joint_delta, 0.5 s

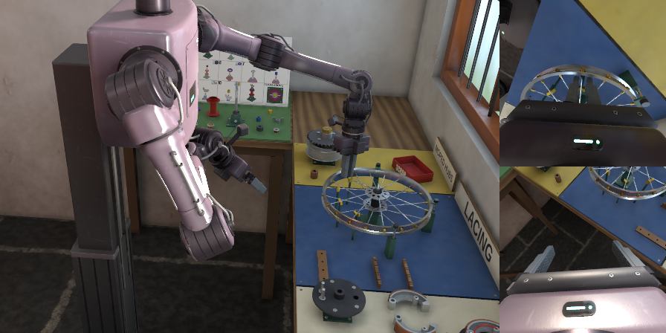R joints 26 12 -105 113 51 -70 16, 260 158 171, 49 44 -75, 67 -74 0, 110. L joints 60 40 -66 46 -77 -9 -146, 560 346 103, -2 -17 -98, 82 57 -12, 13. Torso joints 918. Base. Camera 314 -1125 952, -3 87 -50, 100 6 4

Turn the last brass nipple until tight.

L506480490457499511477500 B500500500
